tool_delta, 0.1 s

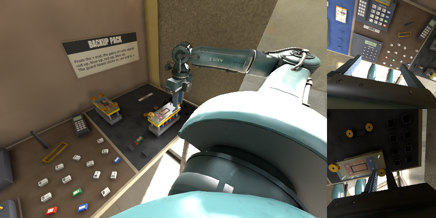R 63 332 449, -1 100 0, 69 0 73, 23. L -412 156 96, 0 100 0, 60 0 80, 110. Base. Head -53 39. Camera 439, 0 63 77, 100 0 0

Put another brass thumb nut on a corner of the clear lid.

R500500506500500500491 L500500500 B500500500
